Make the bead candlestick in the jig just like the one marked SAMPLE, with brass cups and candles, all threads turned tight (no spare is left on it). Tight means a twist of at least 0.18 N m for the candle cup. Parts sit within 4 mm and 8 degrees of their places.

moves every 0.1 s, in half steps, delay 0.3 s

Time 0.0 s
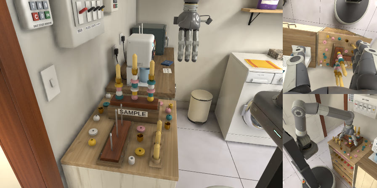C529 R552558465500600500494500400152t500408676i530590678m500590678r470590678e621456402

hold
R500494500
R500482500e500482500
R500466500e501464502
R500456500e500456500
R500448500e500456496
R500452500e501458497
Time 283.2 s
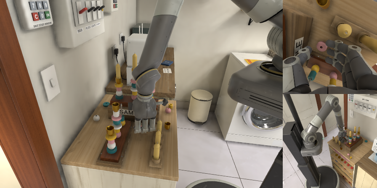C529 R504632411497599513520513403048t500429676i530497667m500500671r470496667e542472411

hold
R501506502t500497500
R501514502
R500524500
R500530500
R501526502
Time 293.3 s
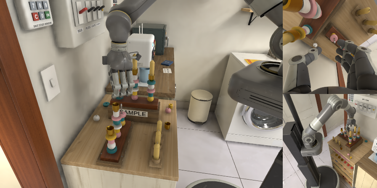C529 R472591425493600498538501408046t500462676i530530677m500531678r470531678e555467436

R445586529501536518500t500501500
R445584537500530513500
R449572541499522507500
R459558538497516504500
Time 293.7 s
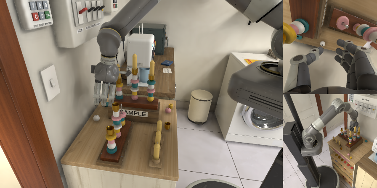C529 R457609429482598501502501400040t500467675i530530678m500530678r470529678e544479434

R475538525499510503500
R490522510
R496510502
R500506500
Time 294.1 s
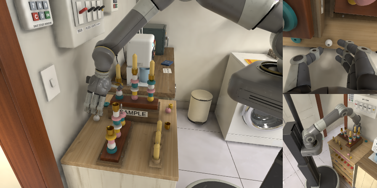C529 R447623437479598503485500401042t500466676i530531678m500531678r470531678e538494435

hold
hold
hold
hold
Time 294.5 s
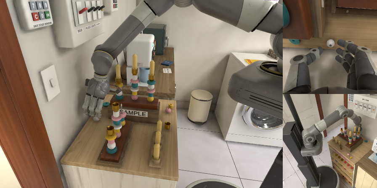C529 R446626438478597503485500401042t500466676i530531678m500531678r470531678e537495435

hold
R500508500500500496500
R498518501498500492500
R496530500498500488500
R497536499499500485500
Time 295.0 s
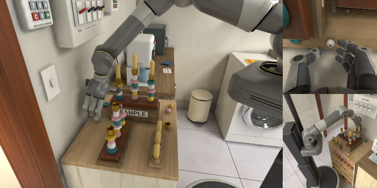C529 R446626438479598503485500401042t500466676i530531678m500531678r470531678e536496435

R499534498499500489500
R500526500
R501514502
R500506500
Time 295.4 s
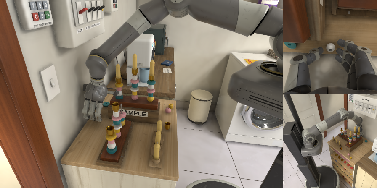C529 R445633438488599502485500401042t500466676i530531678m500531678r470531678e533506434

hold
hold
hold
Rt500504500i500493500m500495500r500495500
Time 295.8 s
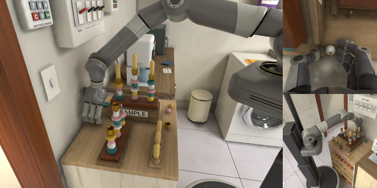C529 R445636438488599502485500401042t500466676i530531678m500531678r470531678e532507434

Ri500491500
Rt500504500i500496500
Rt500504500i500496500m500495500r500495500
Rt500504500i500497500m500495500r500495500
Rt500504500
Rt500504500
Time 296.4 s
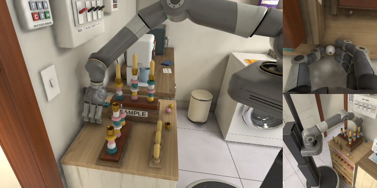C529 R445636438488599502485500401034t500470675i530525678m500527678r470527678e532507434

Rt500502500i500501500
Rt500505499i500499500m500497499
Rt500507497i500498499m500495498r500498499
R500496500
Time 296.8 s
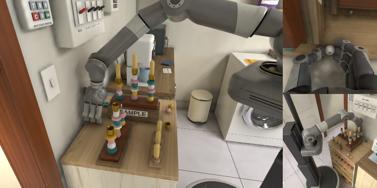C529 R445636438488599502485500401028t500473676i530522678m500524678r470522678e532507434

R500490500t500507498i500496499m500493498r500496499
R503478496501498502500m500491498
R507466492500496504500
R515460478502490508500
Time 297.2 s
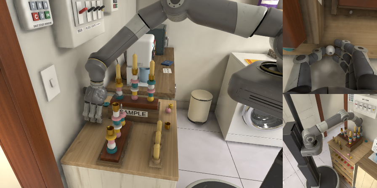C529 R445635438488599502485500401027t500476675i530520677m500525678r470521677e533507434

R528460460504484512500r500499500
R538450448502494508500
R544432451500514500500
R548422463498536492500
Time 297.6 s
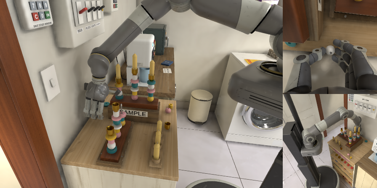C529 R450625431481598503493501400026t500476675i530518676m500525679r470518677e536494433

R549420474495556487500
R551426482493570488500
R552436488494578489500
R552442490494582492500
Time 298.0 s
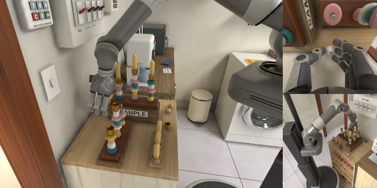C529 R459610424486599505468501405026t500476675i530518676m500525679r470518677e543476425

R550446491495584496500
R551452493499582498500
R548462492502578499500
R539474493503562501500
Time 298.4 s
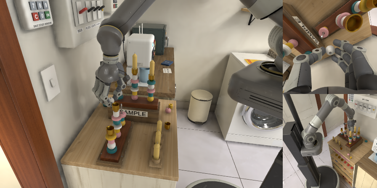C529 R471597421494600507419499441026t500476675i530518676m500525679r470518677e550463416

R525486496504540500500
R512496498504522498500
R505502497502510499500
R502502499500502500500
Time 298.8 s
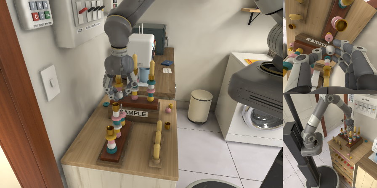C529 R480591420497599511401498485026t500476675i530518676m500525679r470518677e555456408

hold
hold
hold
hold
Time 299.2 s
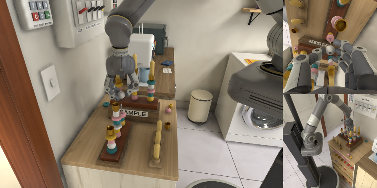C529 R481591420498599512401499489026t500476675i530518676m500525679r470518677e555456407

hold
R500508500
R498518501
R499524503499500503500
R499528503497500504500
R500524500
